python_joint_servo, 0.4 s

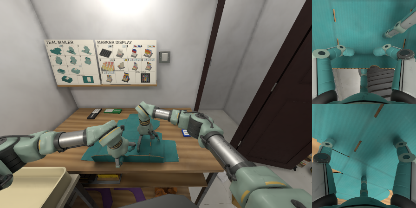R joints 79 13 -83 70 -137 109 123, 577 -53 15, 0 0 -100, 19 98 0, 142, tips 0 -82 147, 71 41 147, -71 41 147. L joints 83 29 -90 117 -146 104 -16, 481 76 54, 29 -6 -96, 27 -95 15, 45, tips 0 32 132, 28 -17 133, -23 -13 131. Torso joints 280. Base. Head -12 30. Camera 113 -18 560, 84 -18 -51, -21 -98 0
right.servo_j([1.378, 0.226, -1.457, 1.228, -2.392, 1.909, 2.139])
right.gripper.move(0.142)
right.move_thumb(0.000, -0.082, 0.147)
right.move_index(0.071, 0.041, 0.147)
right.move_middle(-0.071, 0.041, 0.147)
left.servo_j([1.453, 0.507, -1.568, 2.048, -2.546, 1.807, -0.287])
left.gripper.move(0.045)
left.move_thumb(0.000, 0.032, 0.132)
left.move_index(0.028, -0.017, 0.133)
left.move_middle(-0.023, -0.013, 0.131)
torso.move(0.280)
base.move(0.000, 0.000, 0.000)
head.move(-0.211, 0.528)

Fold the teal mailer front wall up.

right.servo_j([1.363, 0.228, -1.458, 1.230, -2.394, 1.898, 2.142])
right.gripper.move(0.132)
right.move_thumb(0.000, -0.076, 0.149)
right.move_index(0.070, 0.037, 0.147)
right.move_middle(-0.070, 0.040, 0.148)
left.servo_j([1.425, 0.519, -1.585, 2.093, -2.552, 1.816, -0.256])
left.gripper.move(0.048)
left.move_thumb(0.000, 0.032, 0.133)
left.move_index(0.028, -0.016, 0.133)
left.move_middle(-0.027, -0.015, 0.133)
